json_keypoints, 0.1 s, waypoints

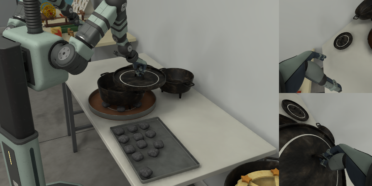R 525 -170 956, 1 0 -100, 99 -17 1, 0, tips 12 38 103, 20 43 105, 5 43 104, -8 36 47. L 571 323 1050, 1 0 -100, -100 0 -1, 81, tips 12 10 103, 20 -88 105, 5 -90 106, -9 -34 55. Base. Camera -663 -1228 1675, 66 59 -46, 66 -75 0
{"right": {"points": [524.6, -170.5, 1076.2, 515.5, -168.8, 956.1, 535.2, -172.2, 956.3], "thumb": [12.4, 37.9, 102.6], "index": [20.4, 42.8, 104.6], "middle": [5.4, 42.6, 103.8], "ring": [-8.3, 35.7, 47.1]}, "left": {"points": [570.1, 322.9, 1170.4, 520.6, 323.3, 1050.0, 621.2, 323.3, 1050.7], "thumb": [12.3, 10.1, 103.2], "index": [20.1, -87.5, 104.9], "middle": [5.4, -89.6, 105.5], "ring": [-8.7, -34.1, 55.4]}, "base": [0.0, 0.0, 0.000]}

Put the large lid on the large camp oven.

{"right": {"points": [524.3, -170.7, 1083.2, 515.4, -169.2, 963.1, 535.1, -172.4, 963.2], "thumb": [19.1, 71.8, 77.9], "index": [14.0, 23.3, 93.1], "middle": [3.2, 26.9, 92.4], "ring": [-8.2, 34.8, 47.9]}, "left": {"points": [570.3, 322.5, 1171.6, 520.5, 323.9, 1051.3, 621.1, 322.1, 1051.8], "thumb": [12.4, 10.2, 103.2], "index": [20.6, -88.7, 104.8], "middle": [5.3, -89.2, 105.4], "ring": [-8.7, -34.1, 55.0]}, "base": [6.5, 80.7, -0.059]}
